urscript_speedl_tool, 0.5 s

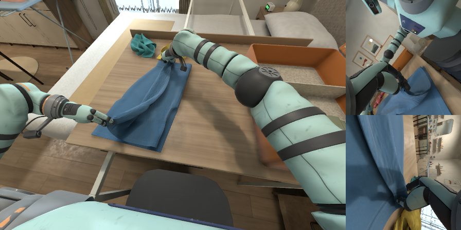R -21 385 544, 21 81 55, -96 7 26, 0, tips 16 37 102, 18 50 106, 1 44 104. L -220 332 162, 45 89 4, -89 44 10, 0, tips 0 -47 97, 16 -28 96, 8 -50 106. Base. Head 9 49. Camera 421, -2 87 50, 100 3 0

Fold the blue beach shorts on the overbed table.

speedl(in_tool([0.000, 0.000, 0.000, 0.00, 0.00, 0.00]), a=5) # right
rq_move(255) # right
set_thumb([0.000, 0.000, 0.000]) # right
set_index([0.000, 0.000, 0.000]) # right
set_middle([0.000, 0.000, 0.000]) # right
speedl(in_tool([0.001, 0.128, 0.061, -0.06, -0.03, 0.00]), a=5) # left
rq_move(255) # left
set_thumb([0.000, 0.000, 0.000]) # left
set_index([0.000, 0.000, 0.000]) # left
set_middle([0.000, 0.000, 0.000]) # left
set_base([0.000, 0.000, 0.000])
set_head([0.00, 0.00])
